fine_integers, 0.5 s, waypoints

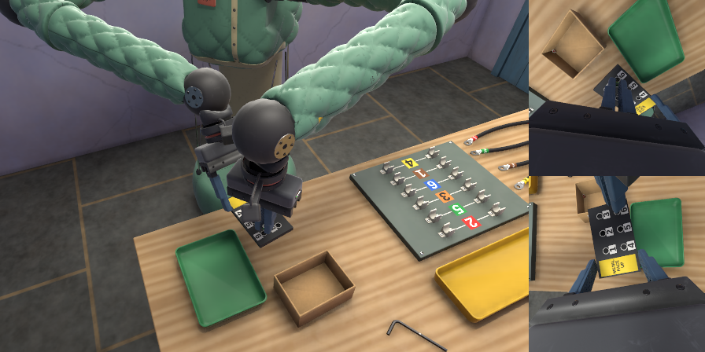R 838 304 116, 36 44 -82, 77 -64 0, 72. L 908 363 137, -1 0 -100, -16 -99 0, 7. Camera 1303 475 671, -68 -19 -71, -28 96 0
83751,30373,11606,-25105,-11738,-7895,7246,90826,36310,13656,-31312,2548,147,678

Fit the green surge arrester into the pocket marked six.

83713,30355,11673,-25095,-11734,-7914,6242,90793,36233,12965,-31322,2516,124,0
